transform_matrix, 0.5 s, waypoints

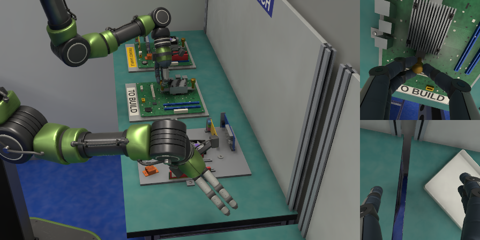R 697 -105 167, 60 13 -79, 52 -81 26, 126, tips 0 -75 146, 12 74 147, -12 74 147. L 363 514 62, -5 7 -100, 56 -82 -9, 7, tips 0 11 144, 12 -13 146, -12 -12 146. Base. Camera 806 -868 920, -21 79 -58, 96 27 2
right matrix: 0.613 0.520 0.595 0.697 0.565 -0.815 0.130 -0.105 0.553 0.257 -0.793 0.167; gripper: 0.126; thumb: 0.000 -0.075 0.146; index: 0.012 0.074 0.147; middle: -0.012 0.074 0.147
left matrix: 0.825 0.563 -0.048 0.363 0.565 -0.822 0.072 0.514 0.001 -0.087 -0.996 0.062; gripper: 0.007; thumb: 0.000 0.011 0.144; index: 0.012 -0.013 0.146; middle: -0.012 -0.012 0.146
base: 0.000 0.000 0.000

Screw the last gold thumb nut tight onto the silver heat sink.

right matrix: 0.613 0.520 0.595 0.697 0.565 -0.815 0.129 -0.105 0.552 0.257 -0.794 0.166
left matrix: 0.799 0.598 -0.052 0.364 0.601 -0.797 0.068 0.514 -0.001 -0.085 -0.996 0.063; gripper: 0.019; thumb: 0.000 0.018 0.145; index: 0.012 -0.020 0.146; middle: -0.012 -0.019 0.146
